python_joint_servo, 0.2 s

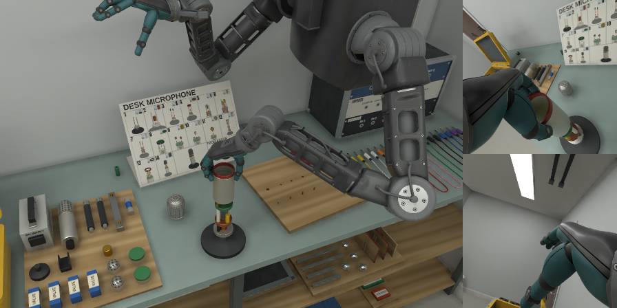R joints 36 15 -29 128 -6 -67 44, 583 -62 629, 76 30 -57, 61 -7 79, 96, tips 15 -12 123, 21 106 124, 4 106 125, -13 107 122. L joints 8 42 -33 133 33 -73 12, 393 114 275, 1 0 -100, -76 65 -1, 52, tips 15 -13 124, 21 -81 125, 4 -81 125, -12 -74 122. Torso joints 601. Base. Camera 734 885 1009, -33 -71 -62, -91 41 2
right.servo_j([0.630, 0.260, -0.508, 2.225, -0.102, -1.171, 0.769])
right.gripper.move(0.096)
right.move_thumb(0.015, -0.012, 0.123)
right.move_index(0.021, 0.106, 0.124)
right.move_middle(0.004, 0.106, 0.125)
right.move_ring(-0.013, 0.107, 0.122)
left.servo_j([0.134, 0.727, -0.577, 2.324, 0.583, -1.265, 0.213])
left.gripper.move(0.052)
left.move_thumb(0.015, -0.013, 0.124)
left.move_index(0.021, -0.081, 0.125)
left.move_middle(0.004, -0.081, 0.125)
left.move_ring(-0.012, -0.074, 0.122)
torso.move(0.601)
base.move(0.000, 0.000, 0.000)

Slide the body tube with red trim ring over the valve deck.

left.servo_j([0.125, 0.732, -0.577, 2.317, 0.580, -1.250, 0.208])
left.gripper.move(0.038)
left.move_thumb(0.016, -0.036, 0.120)
left.move_index(0.020, -0.067, 0.124)
left.move_middle(0.004, -0.073, 0.124)
